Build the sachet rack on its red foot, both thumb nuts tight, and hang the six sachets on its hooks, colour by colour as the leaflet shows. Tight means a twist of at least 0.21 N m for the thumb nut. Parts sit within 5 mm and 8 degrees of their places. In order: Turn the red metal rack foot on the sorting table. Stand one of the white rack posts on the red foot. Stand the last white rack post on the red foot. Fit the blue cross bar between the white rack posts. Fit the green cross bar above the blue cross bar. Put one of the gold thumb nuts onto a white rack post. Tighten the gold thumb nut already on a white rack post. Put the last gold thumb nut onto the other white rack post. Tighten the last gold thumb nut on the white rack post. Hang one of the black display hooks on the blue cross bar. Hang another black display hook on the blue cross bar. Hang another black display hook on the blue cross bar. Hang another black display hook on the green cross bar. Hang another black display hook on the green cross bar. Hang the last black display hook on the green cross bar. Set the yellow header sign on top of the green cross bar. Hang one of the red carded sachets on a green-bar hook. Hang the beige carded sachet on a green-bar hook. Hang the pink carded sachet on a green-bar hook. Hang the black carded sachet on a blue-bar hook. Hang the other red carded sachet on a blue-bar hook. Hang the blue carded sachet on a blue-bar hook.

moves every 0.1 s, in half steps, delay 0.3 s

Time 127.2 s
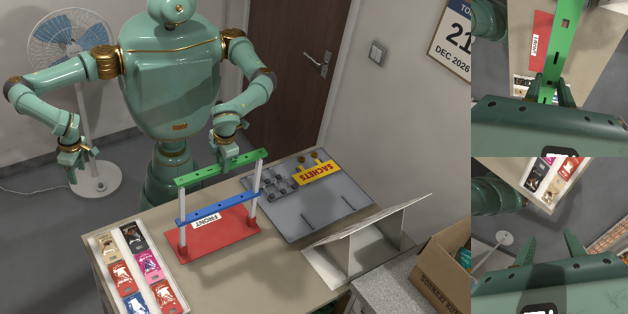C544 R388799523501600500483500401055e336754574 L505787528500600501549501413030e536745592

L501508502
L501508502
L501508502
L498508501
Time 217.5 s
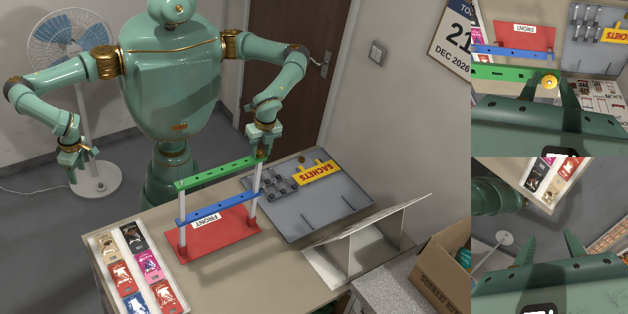C544 R388798523501600500483500401055e336754574 L537788546500600500588500547041e564732613

L500498500500400500496
L500500500498436501500
L500500500498476501496
hold
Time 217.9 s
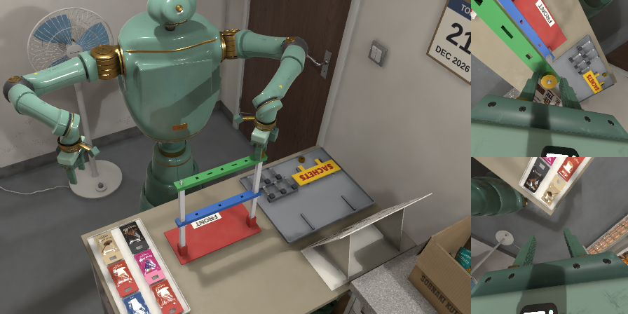C544 R389798523501600500483500401055e336754574 L537788546500600501537499593041e561725613

L501498502500500500496
hold
L501498502500500500496
hold
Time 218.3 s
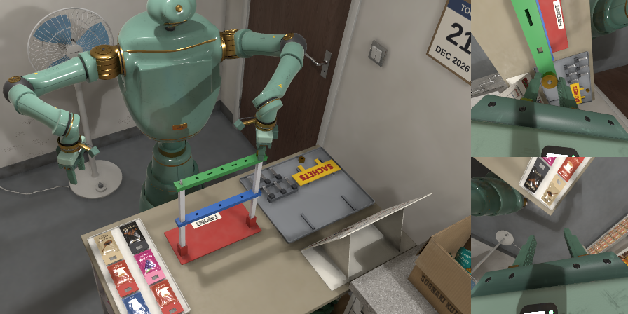C544 R389798523501600500483500401055e336754574 L537788546499600500500500600033e560723614

L499498503500510500500
L498498501500550500500
L498498501500594500500
L501500502500616500506
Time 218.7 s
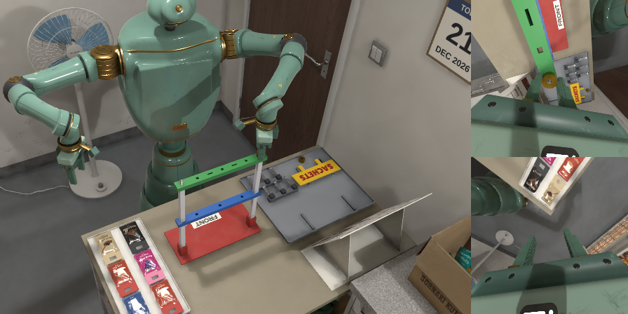C544 R388799523501600500483500401055e336754574 L537788546499600500501500600030e560723614

L501500502500622500506
L501500502500622500506
L499500503500618500500
L500502500500590500506
